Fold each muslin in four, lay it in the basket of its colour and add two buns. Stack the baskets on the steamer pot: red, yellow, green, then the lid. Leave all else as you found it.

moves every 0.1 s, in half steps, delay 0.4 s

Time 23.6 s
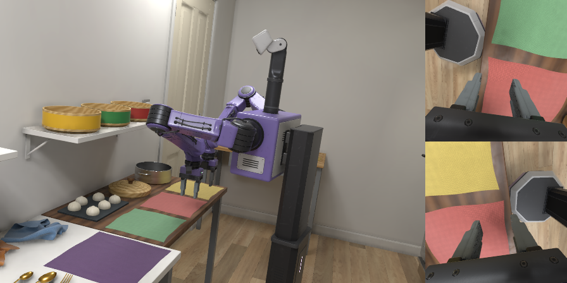C510 R504638726500600500595500470050e547526771 L488638675500600500405500530050e456545607

R535500482 L533500483 B517500500
R533500483 L533500483 B516500500
R533500483 L533500483e500502506 B515500500
R532500485 L532500482e501504507 B515500500
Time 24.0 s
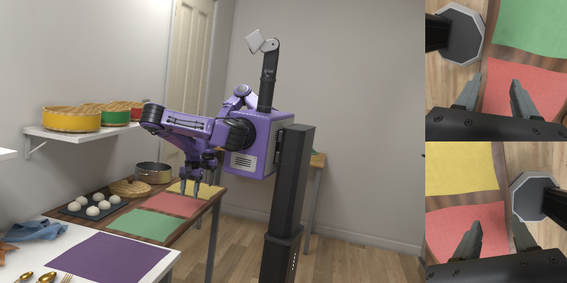C510 R504638726500600500595500470050e541525774 L488638675500600500405500530050e450545611

R529500485 L531500483e500504506 B514500500
R528500486e501502501 L528500486e501502507 B513500500
R526500487 L526500487 B512500500
R526500487 L525500489 B512500500
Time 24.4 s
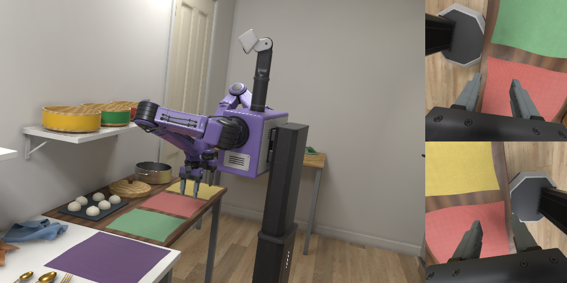C510 R504638726500600500595500470050e535524776 L488638675500600500405500530050e444545615

R522500488 L520498490 B511500500
R518500490 L518500490 B509500500
R516500491 L516500491 B508500500
R515498492 L516500491 B507500500
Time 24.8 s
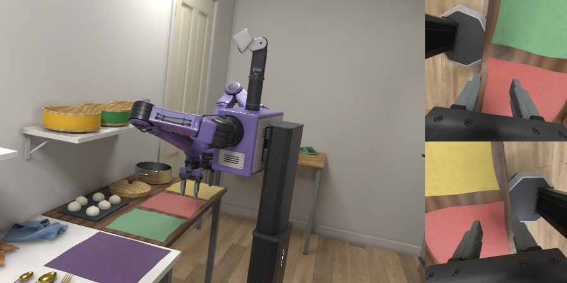C510 R504638726500600500595500470050e531524779 L488638675500600500405500530050e439545618

R513500494 L513498494 B505500500
R509500495 L510500496 B504500500
R507500496 L506500497
L506500497 B502500500
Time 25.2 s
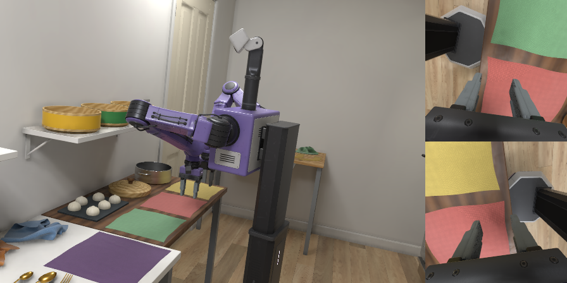C510 R504638726500600500595500470050e527523780 L488638675500600500405500530050e436545622

hold
hold
hold
R499516499 L499516499
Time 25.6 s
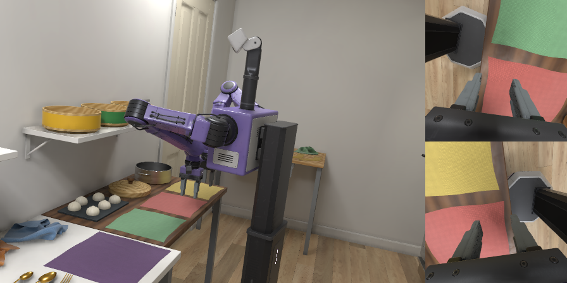C510 R504638726500600500595500470050e525523781 L488638675500600500405500530050e434545623

R497536500500500500496 L496536498500500500496
R495564497 L495564497
R490580498e455570495 L493580498e498560510
R493584498 L493586498
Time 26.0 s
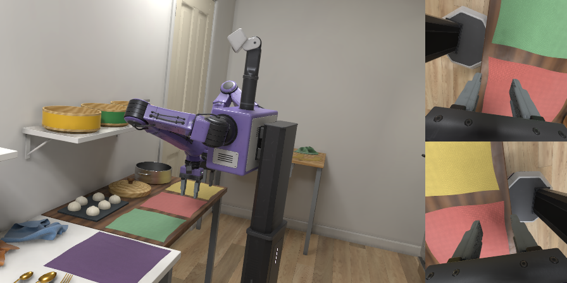C510 R504638726500600500595500470050e525523781 L488638675500600500405500530050e434545624

R494576500 L493578498
R497556500 L496558498
R499538499499500501497 L499538499500500500497
R499522499499500501497 L501520499500500500497
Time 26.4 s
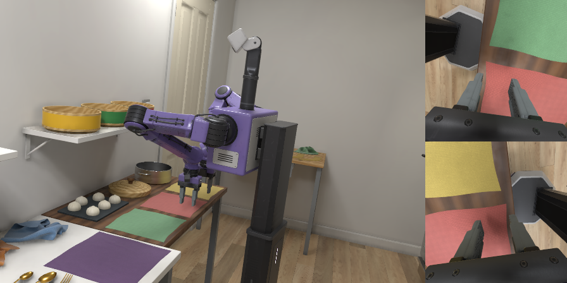C510 R503649725501600500595499470046e518530780 L487649675500600500405500530046e434551625

R500514500 L500512500
L500508500
L500504500
hold
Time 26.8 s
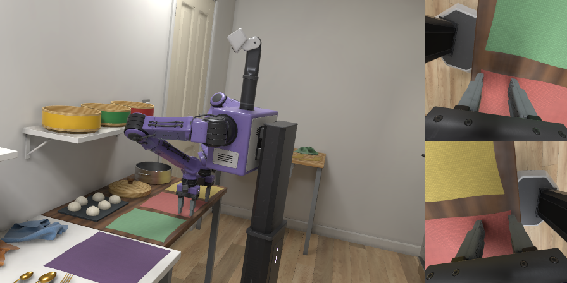C510 R503659725500600500595500470043e514540779 L487659674500600499405500530043e434559627

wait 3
R497502500500500500492 L497502500500500500492
R494502503500500500490 L496502501500500500490
R491502502500500500490 L491502502500500500494
R490502504 L491502502500500500490e499506490
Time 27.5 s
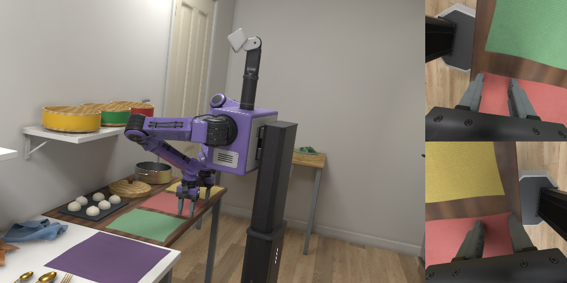C510 R503660725500600500595500470043e513541779 L487660674500600499405500530043e434560627

R490502504 L490502504e499506490
R490502504 L491502502500500500494e499506490
R491502502500500500490 L491502502e499500496
R491502502500500500490 L491502502500500500494e500500497
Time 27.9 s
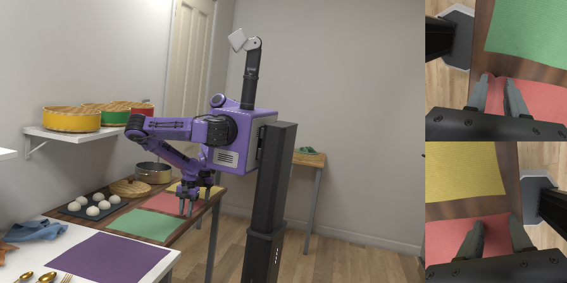C510 R502660726500600500595500470043e513541779 L486660675500600499405500530029e434560627

R491502502500500500490 L489502502e500498497
R491502502500500500490 L489502502500498500496e500498497
R491502502500500500493 L489502502
R491502502500500500493 L491502502500500500495
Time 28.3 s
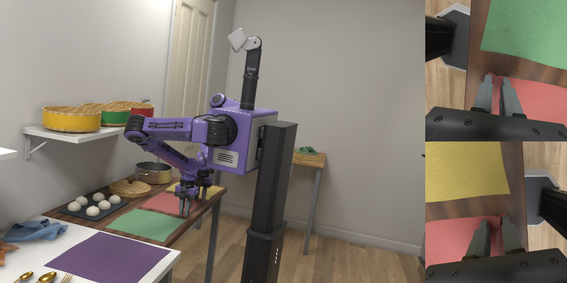C510 R501660726500600500595500470023e513541779 L485660675500600500405500530017e434560626

R490502504 L491502502
R490502504 L491502502
hold
hold
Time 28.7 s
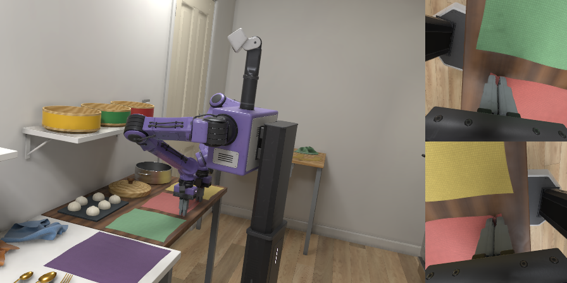C510 R500660726500600500595500470005e513541778 L483660675500600500405500530006e434560625

hold
R496492501 L494492503
R494480503 L491480502
R487464504e514472504 L486464505
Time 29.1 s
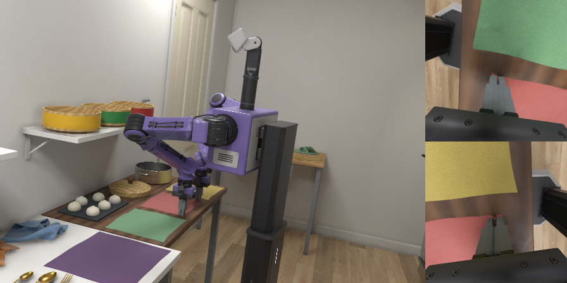C510 R498660727500600500595500470005e513540778 L482660676500600500405500530002e434559625

R483452505500500500495e518462505 L483452505
R475448509500500497500e520460504 L475448509500500497500
R470450511499500496500 L471450510499500496500
R461458513499500493500 L461456513499500493500
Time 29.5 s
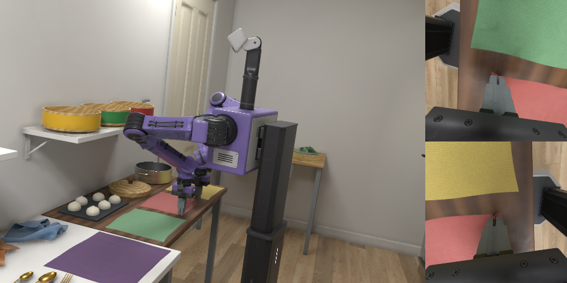C510 R497658727500600500595500470003e513539778 L481658676500600500405500530002e434558624

R454462515498500491500 L455462516496498493500
R451470517498500491500 L450470516496500493500e500484473
R448476517496500493500 L448476517496500493500
R447484518497500494500 L445484517499500493500
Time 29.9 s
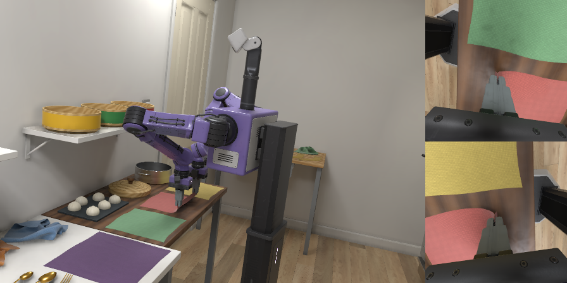C510 R493649729502600499595498470002e516532779 L477649677502600500405502530002e433551621

R444492518497500494500 L444490518499500493500
R444498518499500493500e487524498 L444498518499500493500
R445504520499500493500 L444504518496500493500
R447512518498500491500 L445514517496500493500
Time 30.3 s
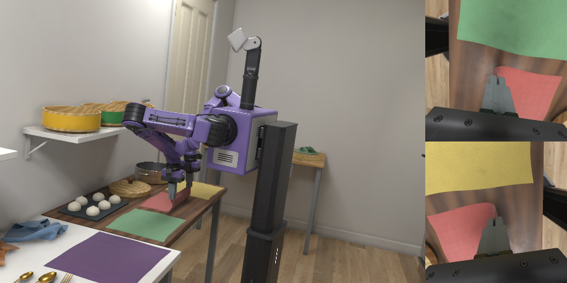C510 R484644731507600498595493470002e518530779 L468644680506600498405507530002e434548616

R447518518496500493500 L447518518497500494500e498522504
R451528517496500493500 L450528516499500493500
R455534516497500494500 L454534515499500493500
R461542513499500496500 L461542511497500494500
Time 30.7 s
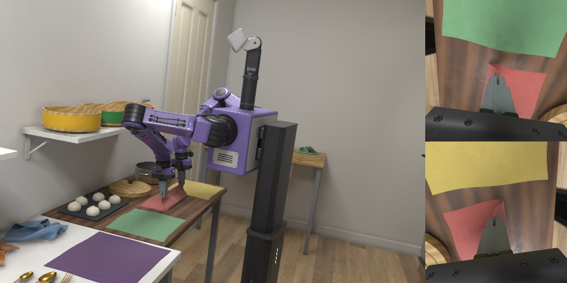C510 R475644735511599497595489470002e516533779 L458644683511599496405512530002e434548614

R467548511500500497500 L468548510
R478544509 L478544506
R487536506 L486536505
R493520504 L491520502
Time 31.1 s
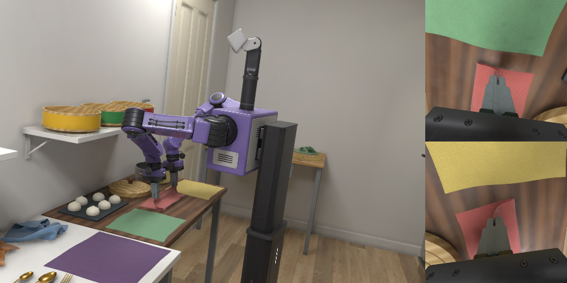C510 R466649737516599495594483470002e512540777 L450649686516599495406516530002e433552616

L497510500
hold
hold
hold
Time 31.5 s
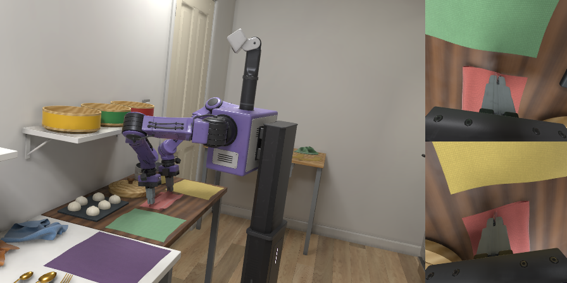C510 R462656739517598495594482470002e508546774 L446656688516598495406517530002e433557619

R494500503500500500513 L493498501500500500513
R488500505500500500527 L487498504500500500527
R481500506 L481498506
R481500506500500500515 L480500507499500499515e501510504
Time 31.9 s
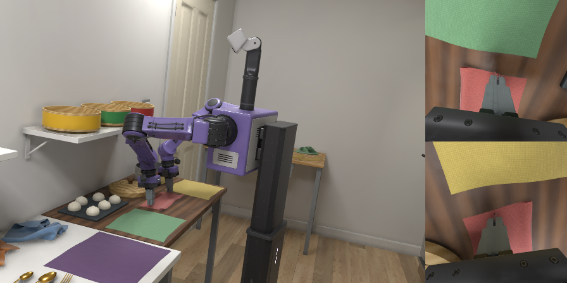C510 R462657739516599495594483470002e507547774 L446657688516599495406517530002e433557620

R481500506e495516497 L480500507
R481500506e497510497 L481500506
R487500504e499508499
L494500503
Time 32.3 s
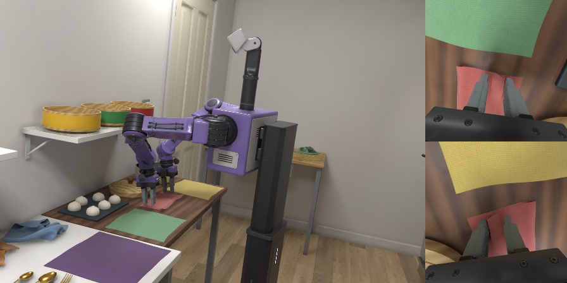C510 R459657740516598495594483470044e507548773 L443656688516599495406517530044e433558620

hold
hold
R500500500
R500500500501500501500 L501500499501500501500
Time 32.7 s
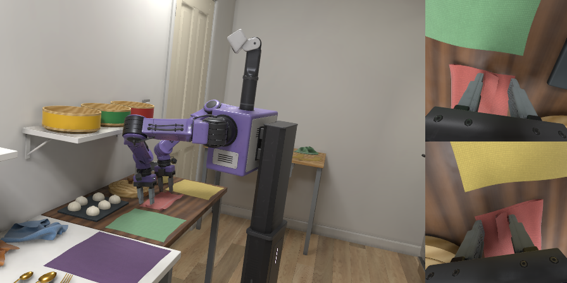C510 R457657741516599495594483470044e506550773 L440656689517598494406518530044e434559620

R503500500505500512500 L504500499505500514500
R509498498509500525500 L509498498508500527500
R512496495512500535500 L511496498511500536500
R513496494511500536500 L511494498512500535500
R509502495507500526500 L509502498509500525500
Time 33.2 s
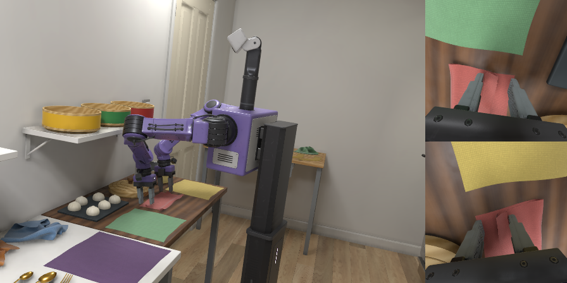C510 R456657741516599495594483470044e506550773 L440657689516599495406517530044e434559621

R503510497e503496503 L503510500
R497516500 L499516501
R494516503 L494516503
R494512503 L494512503
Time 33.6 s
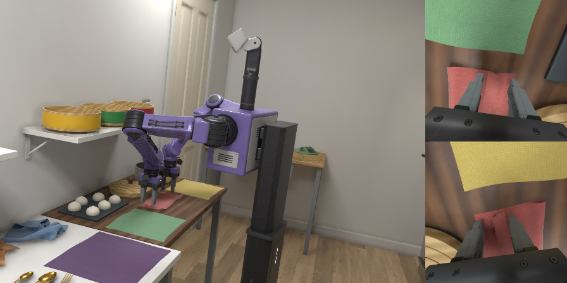C510 R458656740497600502595504470044e508542774 L442656689496600501405496530044e433555620

R493504504 L491504502e500510497
R491498502 L491498502
R490494504 L491494502
R491490502 L491490502
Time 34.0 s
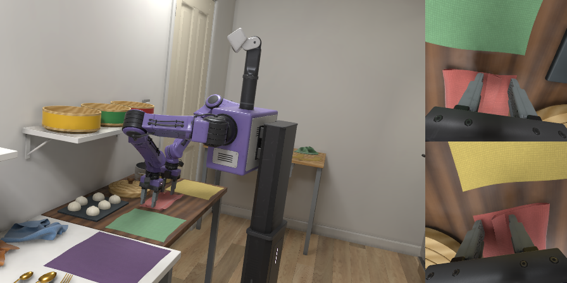C510 R458659740494600502595507470044e508543774 L442659689493600502405493530044e433555621

R494488503 L491488502
R494486503 L494486503
R493486501 L494486503
R490486501 L491486502
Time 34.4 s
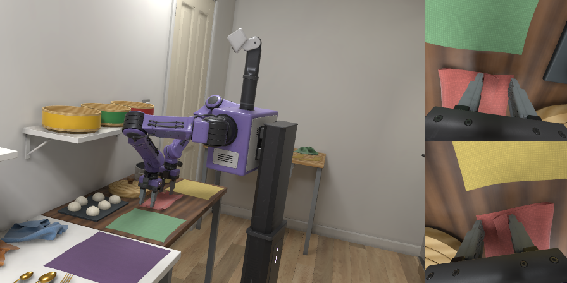C510 R456658740494600502595507470044e508543773 L440658689493600502405493530044e433556620

R489486502 L489486502
R486488505 L486488505
R484490506 L484490506
R480494507 L480494507
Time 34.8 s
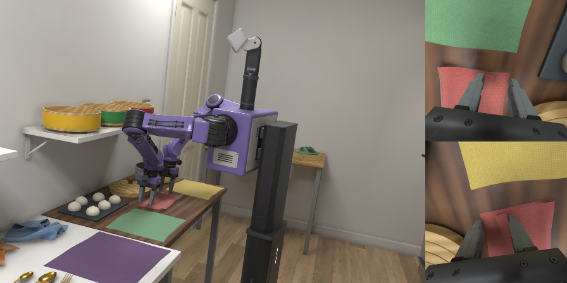C510 R455656741494600502595507470044e508542774 L439656690493600502405493530044e433554620

R477496507 L475496509
R473498508 L473498508
R473500508 L473500508
R481502506 L481502506
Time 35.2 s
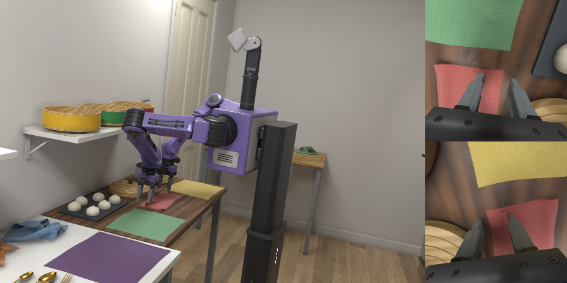C510 R453654742494600502595507470044e508542773 L437654691493600502405493530044e433553620

hold
R499500501 L499500501
hold
hold
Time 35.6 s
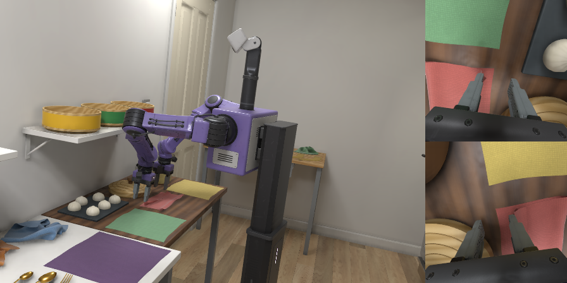C510 R448654743494600502595507470044e507543773 L432654692493600502405493530044e433553621

hold
R507492502499500499500 L504502499503500506494e500504497
R517480507499500496500 L508504500505500514483e499500499
R529466514498500491500 L517506504507500523500
R538458522496500490500 L519506510510500529500
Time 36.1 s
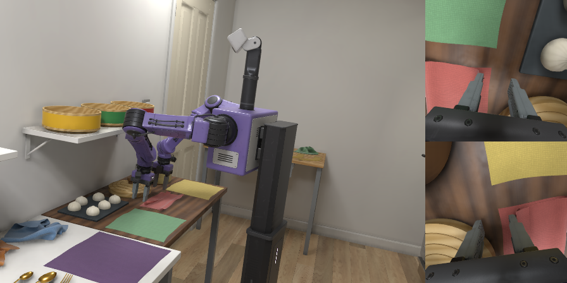C510 R448654743494600502595507470044e507544772 L431654692493600502405493530044e433553621

R545454532496500490500e543472536 L522506515509500525500
R549456542e553470541 L520506519506500516500
R550458549e559468541 L519504524
R550460552e563468540 L517506528
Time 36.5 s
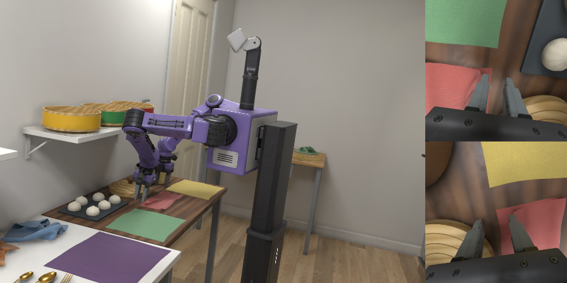C510 R450651744496600502595505470044e508542774 L432655692487599504406486530027e433553621

R551460554e567470539 L515504529
R551462554e567476536 L514504530
R550470552e568482533 L515502535
R547478549 L515504540
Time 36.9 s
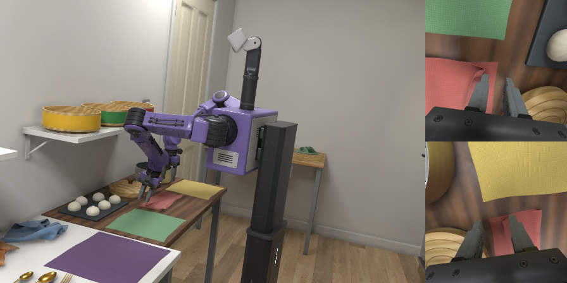C510 R458643751500600500595500470044e517536781 L436656696475597508408474529027e434553625

R544490549 L516502545
R540496547 L516502548e511514539
R540500547 L517500549
R541500546 L517500549
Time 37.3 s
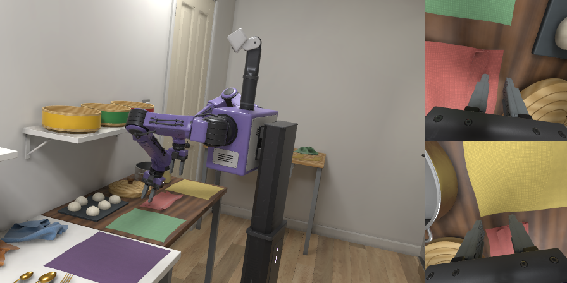C510 R467637760499600500595500470044e529532787 L438656701475597508408474529027e435555631

R541500546 L516500548
R541500546e553510517 L516500548
R541500546e556514517 L517498549
R541500546 L517498549
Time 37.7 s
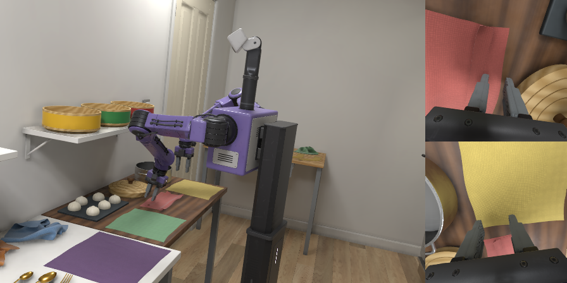C510 R474635769500600500595500470044e538531792 L441657709475597508408474529027e436557638

R540500547 L516500550e519516536
R539500546 L514500549
R540500545 L516500548
R540500545 L516498548
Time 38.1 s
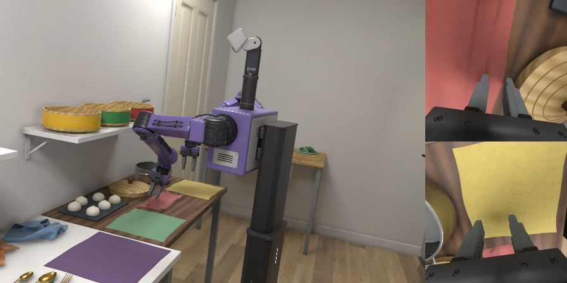C510 R481635777500600500595500470044e548533795 L444657718475597508408474529027e439558645

R541500546 L517500549
R540498547 L517500549
R540500547e558528502 L516498550e528520537
R539500543 L514496552
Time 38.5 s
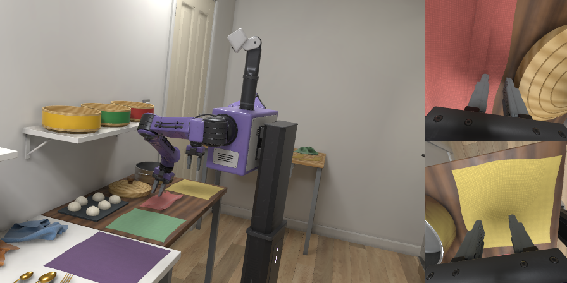C510 R488635785500600500595500470044e558535797 L447657727475597508408474529027e443561652

R532500533 L510490550
R524500524 L506486546
R515500514 L502484538
R508500509 L500488530
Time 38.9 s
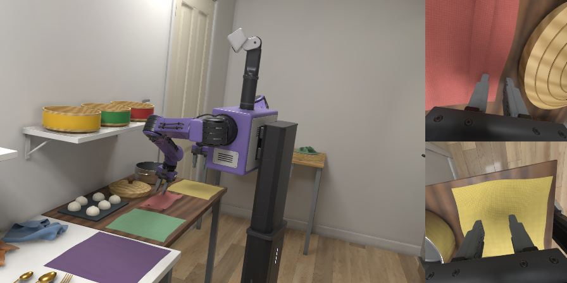C510 R495635794500600500595500470044e568538797 L449657735475597508408474529027e448563659

L499492517
R503500500
hold
hold
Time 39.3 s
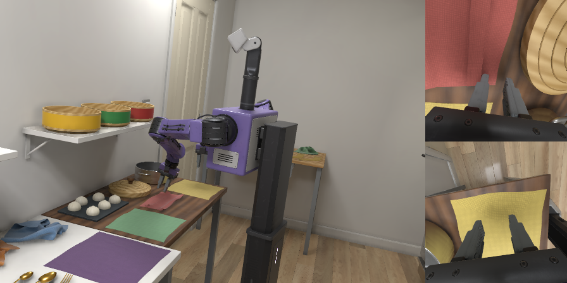C510 R500635799500600500595500470044e575542797 L451655743475597508408474529027e453564665

hold
R494502487 L505490485497500494503
R486504472500500500497 L512478468495500488509
R474508448 L516466443494500481500e455476449
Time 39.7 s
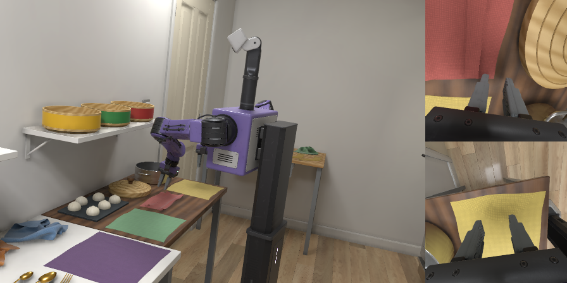C510 R501635799500600500595500470044e576543797 L451654746475597508408474529027e454565666

R464510427 L517466423494500478500
R458514411e425472500 L513474410494500481500
R457516404e417476497 L509486408496500487500
R457518401e413480492 L508494407496500490500
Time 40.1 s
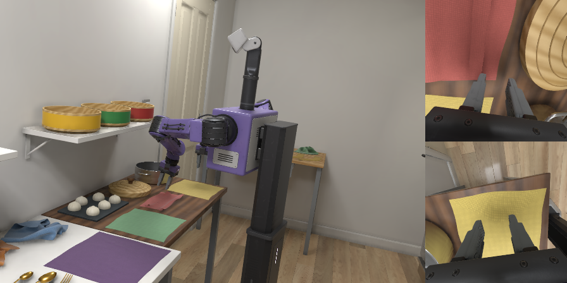C510 R499636797500600500595500470041e574542797 L452652743479598506407478529036e452563665

R458516403e409482488 L506496408496500493503
R457516401e406486482 L505498407496500493500
R456516403e405490478 L504498408496500493500
R457516401e404494471 L505500407496500493500
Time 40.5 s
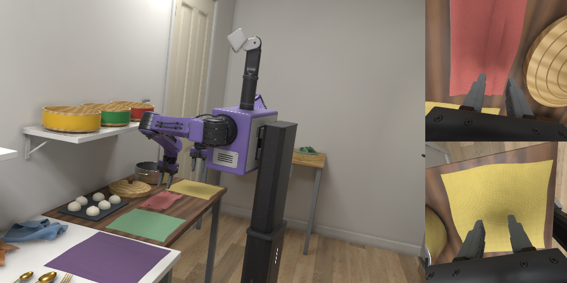C510 R492639782501600500595500470041e562537797 L454648728489599504405488530036e443558653

R456516403e405498467 L505498407496500493500
R458516403e410502463 L505498407496500493500
R457518404e410506457 L505498410496500493503
R457520404e412510453 L503502411496500493500
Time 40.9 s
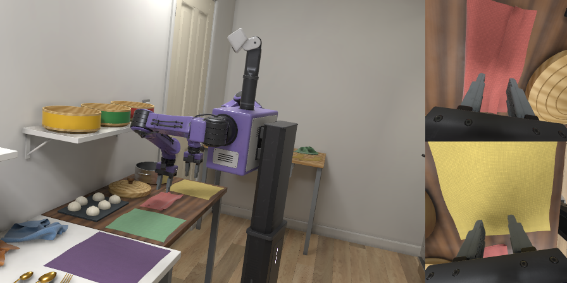C510 R485642765501600500595500470041e545534794 L455647712493600503405493530039e437555640

R458524409e416514449 L505508415496500493500
R470532430e434524460 L502522436
R484538458 L502532460
R494530484 L501528483
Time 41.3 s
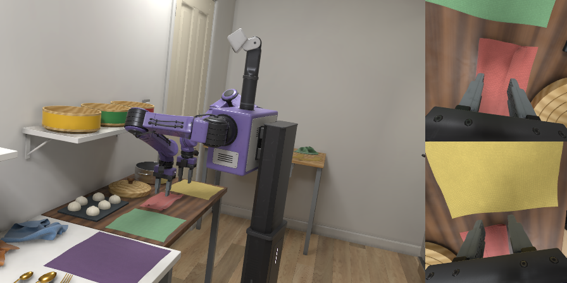C510 R477645748500600500595500470041e528534788 L456647696497600501405497530042e434553627

hold
hold
hold
hold
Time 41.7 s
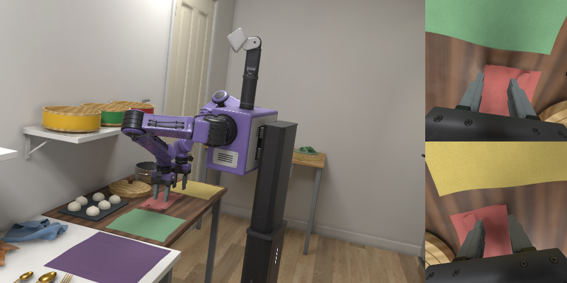C510 R472650736501600500595500470041e516537780 L457651685500600500405500530042e433554617

R499520501 L497520500
R497538503 L496538501e501526507
R497544503 L497544500e501532504
R499532501 L497532500
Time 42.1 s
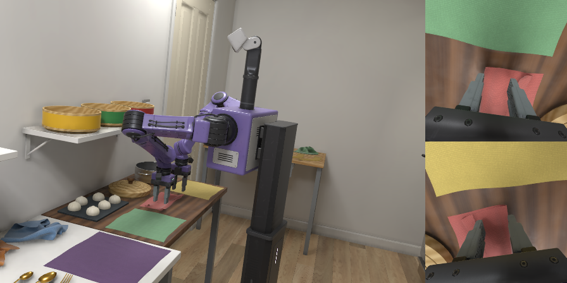C510 R473652736500600500595500470041e514538779 L457652685500600500405500530042e433555616

R500522500 L499520499
R501516499 L501516499
R500510500
hold
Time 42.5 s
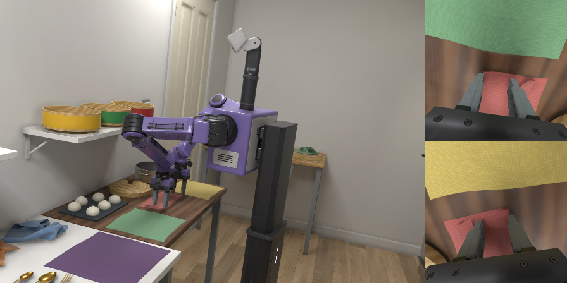C510 R472657736500600500595500470041e513542779 L456657685500600499405500530042e433558617

L499502501
hold
hold
R500502500500500500493 L500502500501500499492
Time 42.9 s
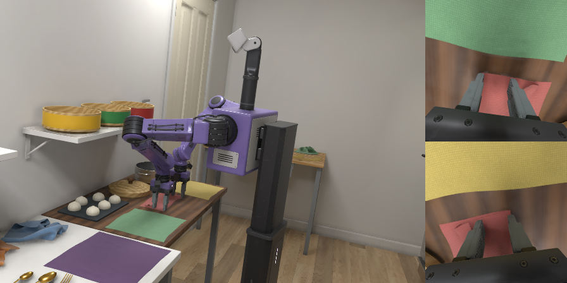C510 R472660736500600500595500470041e512544778 L456660685500600500405500530042e434560618

hold
hold
hold
R500502500500500500495 L500502500500500500494
hold
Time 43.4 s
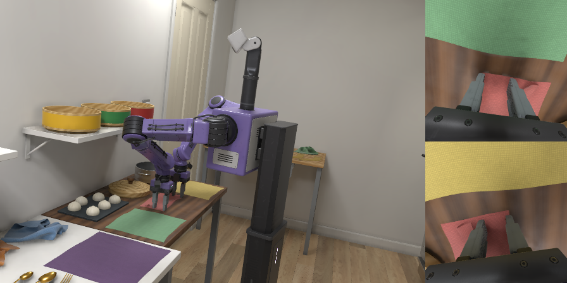C510 R472660736500600500595500470034e512544778 L456660685500600500405500530034e434560618

R500502500500500500493 L500502500500500500494
hold
R500502500500500500494 L500502500500500500494
hold
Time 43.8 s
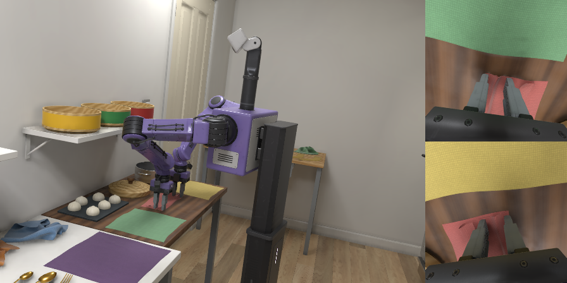C510 R472660736500600500595500470029e512544778 L456660685500600500405500530028e434560618

R500502500500500500493 L500502500499500499493
hold
hold
hold
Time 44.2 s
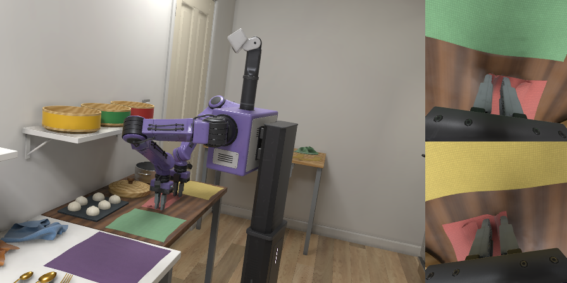C510 R472660736500600500595500470017e512544778 L456660685500600500405500530017e434560618

R500502500500500500497 L499502499500500500497
L499502499500500500497
R500502500500500500495 L499502499500500500495
hold
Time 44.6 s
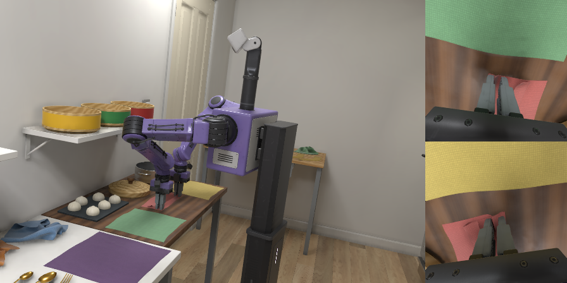C510 R472660736500600500595500470010e512544778 L456660685500600500405500530011e434560618

hold
hold
hold
hold
